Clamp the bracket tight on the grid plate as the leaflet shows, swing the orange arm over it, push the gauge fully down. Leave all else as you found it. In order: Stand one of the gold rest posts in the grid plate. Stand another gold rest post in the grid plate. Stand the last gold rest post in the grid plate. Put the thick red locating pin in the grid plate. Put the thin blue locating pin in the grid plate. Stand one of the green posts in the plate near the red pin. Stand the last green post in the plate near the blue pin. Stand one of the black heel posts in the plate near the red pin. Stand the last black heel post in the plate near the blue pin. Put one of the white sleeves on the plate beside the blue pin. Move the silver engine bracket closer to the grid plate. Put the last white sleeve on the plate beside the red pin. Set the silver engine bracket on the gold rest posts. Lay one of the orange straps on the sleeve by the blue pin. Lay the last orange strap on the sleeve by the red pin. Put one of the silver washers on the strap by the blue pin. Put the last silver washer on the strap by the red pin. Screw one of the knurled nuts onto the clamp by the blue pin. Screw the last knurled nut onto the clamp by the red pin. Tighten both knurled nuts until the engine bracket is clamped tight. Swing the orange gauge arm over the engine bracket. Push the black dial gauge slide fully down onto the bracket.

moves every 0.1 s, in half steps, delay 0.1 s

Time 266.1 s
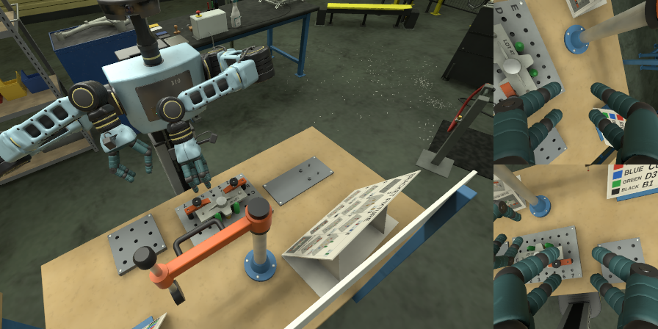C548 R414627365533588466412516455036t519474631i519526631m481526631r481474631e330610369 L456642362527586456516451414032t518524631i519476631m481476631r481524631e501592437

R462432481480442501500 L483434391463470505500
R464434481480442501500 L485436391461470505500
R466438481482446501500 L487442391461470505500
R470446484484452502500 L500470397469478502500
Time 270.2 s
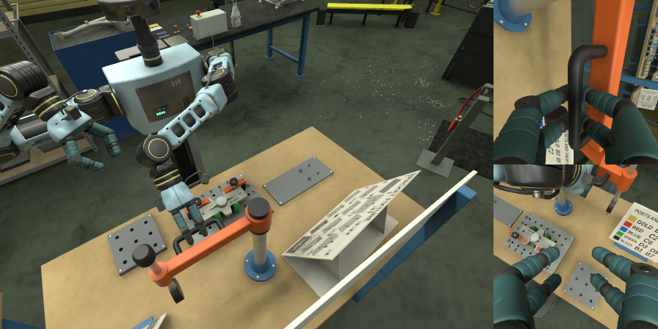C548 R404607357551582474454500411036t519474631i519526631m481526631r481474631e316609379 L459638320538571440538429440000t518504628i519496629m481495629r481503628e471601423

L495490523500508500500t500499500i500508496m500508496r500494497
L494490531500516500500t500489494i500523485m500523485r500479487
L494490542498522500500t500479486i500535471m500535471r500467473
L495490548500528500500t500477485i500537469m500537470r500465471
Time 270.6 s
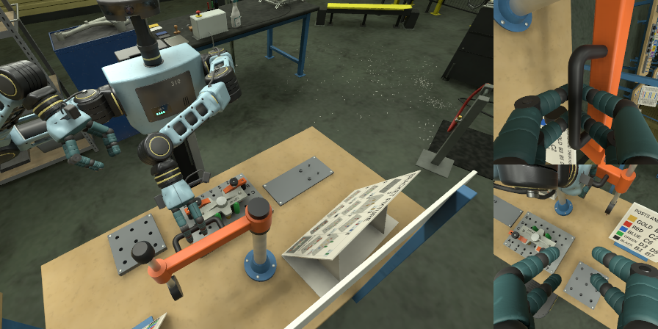C548 R404607358551582473454500411036t519474631i519526631m481526631r481474631e316609379 L458638322536571440536429439000t518505628i519496629m481495629r481504629e475600424

L496490554500534500500m500537469
L498490558500538500500
L501490565500542500500
L506490570500544500500
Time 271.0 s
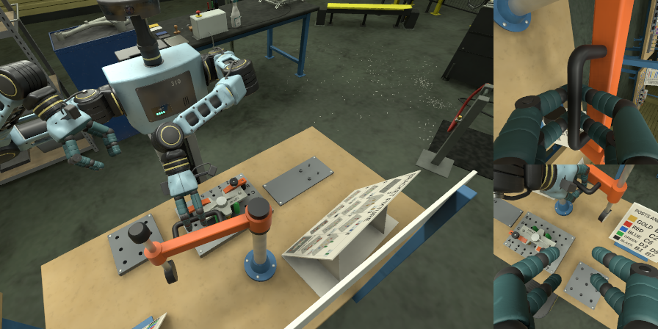C548 R404607358551582474454500411036t519474631i519526631m481526631r481474631e316609379 L457638329524570433523429434000t518504628i519496629m481495629r481503628e490597429

L512490574502546500500
L518490575502548500500
L522490574502552500500
L528490573500552500500e579512570
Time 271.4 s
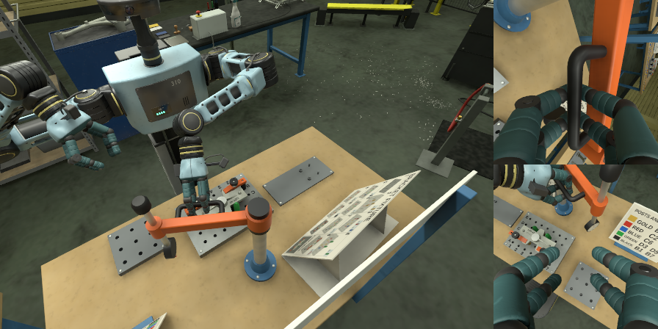C548 R404607358551582474454500411036t519474631i519526631m481526631r481474631e316609379 L458638340505570429505429430000t518504628i519496629m481495629r481503628e505597438

L534490572500552500500e572514573
L541490568500552500500
R499498506 L543490565500552500500
L548490559500552500500
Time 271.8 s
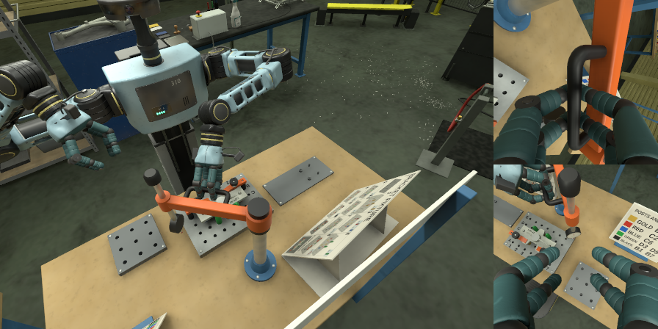C548 R404607358551582474454500411036t519474631i519526631m481526631r481474631e316609379 L463638351483570431483429432000t518504628i519496630m481495629r481503628e519599451

L551490554500550498500
L552490548500548498500
L553492542502546500500
L553492538502544500500
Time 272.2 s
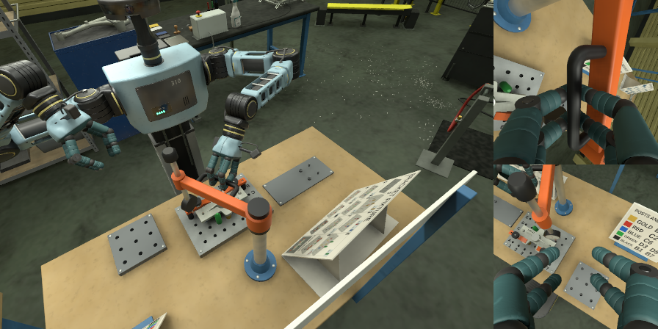C548 R404607358551582474454500411036t519474631i519526631m481526631r481474631e316609380 L469638358466570438466429438000t518504628i519496630m481495629r481503628e526605461

L552492532500542500500
L549490527500538500500
L545490523500534500500
L542490518500530500500i500537468
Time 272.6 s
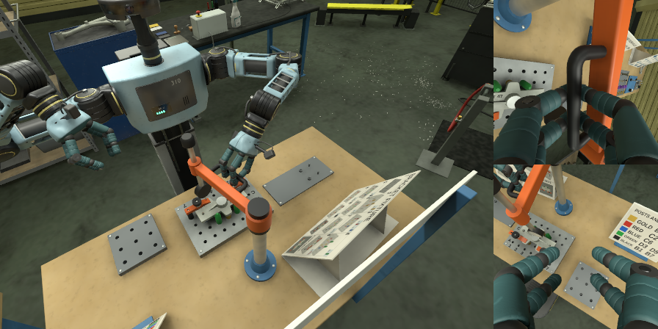C548 R404607358551582473454500411036t519474631i519526631m481526631r481474631e316609379 L478638365450571450450429450000t518503628i519496630m481495630r481503628e528611465

L538492516500526500500
L533492513500522500500
L527490510500518500500
L517490506500514500500
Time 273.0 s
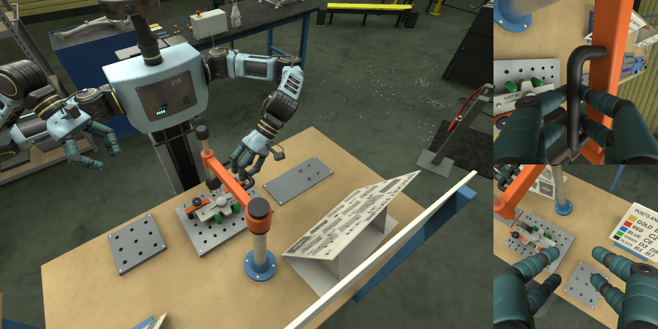C548 R404607358551582473454500411036t519474631i519526631m481526631r481474631e316609379 L484638367443571459442429459000t518503627i519496630m481494630r481503628e528613465

L511490506
hold
Lt501500501i500510496m500509496r500494498
Lt501489495i500525484m500525485r500479487
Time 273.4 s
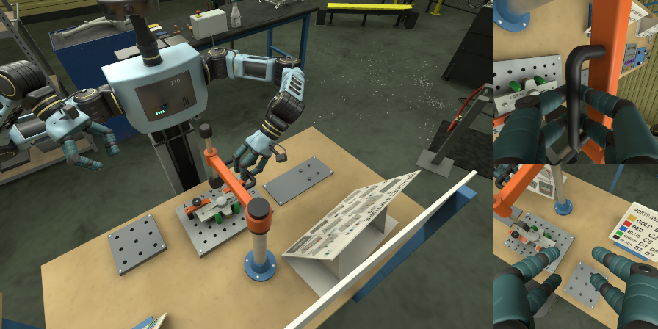C548 R403607358551582473454500411036t519474631i519526631m481526631r481474631e316609379 L485638368440571463440429462000t518503627i519495630m481495630r481503628e528613464

Lt501480487i500537469m500537470r500467473
R505496507t500505500i500496500m500496500r500505500e512512490 Lt500482489i500531476m500532476r500471478e499508492
R520490517t500506500 L508494503t500496498i500511493m500512494r500490495
R544482529i500495500m500496500 L508494503t500510503i500492501m500492501r500509502
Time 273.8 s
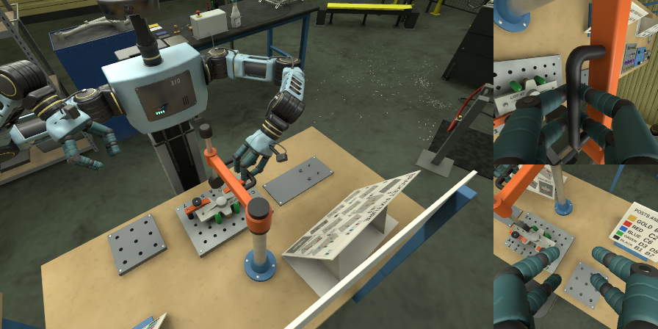C548 R403607358551582473454500411036t519474631i519526631m481526631r481474631e316609379 L485638368440571462440429463000t519503628i519495631m481495630r481503629e528614464

R572470545t500506500i500496500m500496500r500505500 L508496503t500522503i500480500m500481500r500521502
R593462556t500506500i500496500m500496500r500505500 L507496505t500519503i500481500m500482500r500520502
R606458564t500506500i500496500m500496500r500505500 L509492507t500513501i500484500m500485500r500516501
R610456566t500506500i500496500m500496500r500505500 L514484512t500505500i500493500m500493500
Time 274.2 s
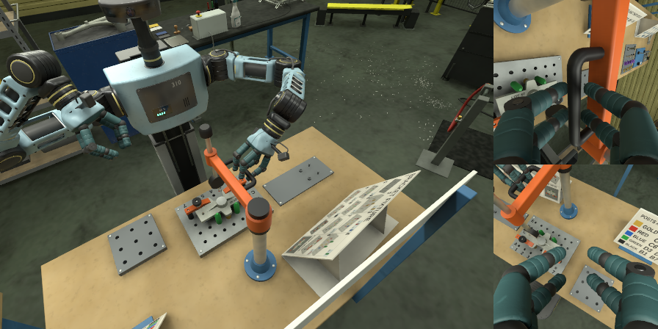C548 R414603364551582473454499411022t519483631i519520631m481520631r481481631e328607370 L487637368440571462440429463023t519520631i519481631m481481631r481517631e528614463

R611456568t500506500i500496500m500496500r500505500 L523470519i500498500m500498500
R613454569t500506500i500496500m500496500r500505500e628434484 L533462527
R618458565t500506499i500501500m500496500r500505500e613424504 L543458540i500501500
R621464558t500506499m500496500r500505500e605428515 L553460554
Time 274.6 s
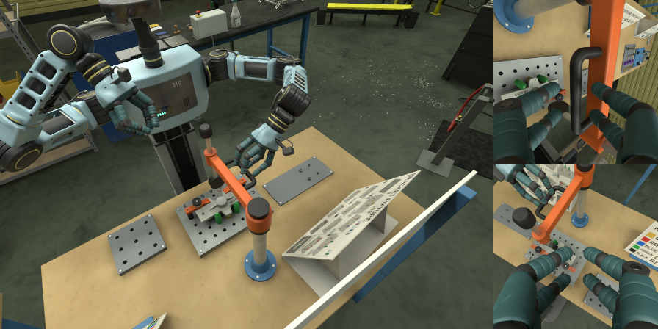C548 R432595374550582474454499411010t519490631i519516631m481516631r481486631e351597363 L490633370441571462440429462035t519525631i519474631m481475631r481525631e529613465

R621476543t500504500m500496500r500505500e600444518 L559466567
R617488529t500503500m500499500r500505500 L562474573
R603506513m500502500r500505500 L557480571
R582522504t500502499i500497499m500498499r500503499 L550484564
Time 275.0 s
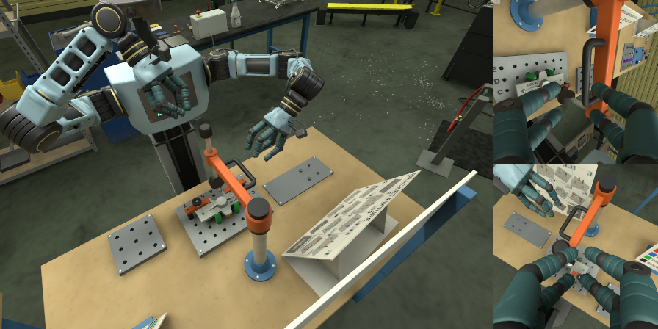C548 R453591382550583473454499411007t519495631i519518631m481512631r481492631e369586366 L500627380441571462440429462034t519525631i519475631m481475631r481525631e531612474

R551532499t500510495i500483494m500483493r500515492 L539488552
R523536497t500520488i500468484m500468482r500528481 L529490540
R504528499t500525481i500461472m500461470r500536469 L514494526
Rt500520487i500469480m500468478r500530477 L504496513
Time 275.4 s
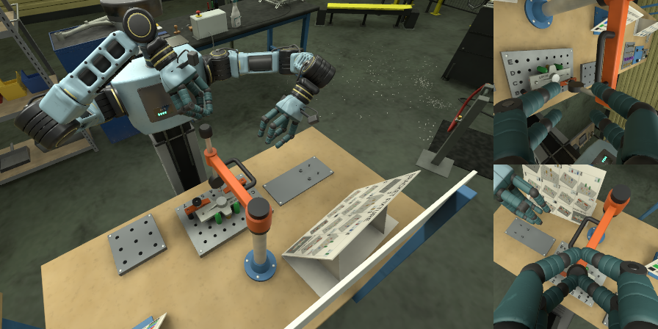C548 R464595383550582473454499411000t519500629i519512629m481508629r481497629e377586367 L508625389440571462440429463034t519525631i519475631m481475631r481525631e533612482

Rt500513491i500478487m500477485r500522484
Rt500506496i500487493m500486492r500514491
R498500500t500500499i500497498m500496497r500504497
Rt500496501i500504501m500503500r500497500
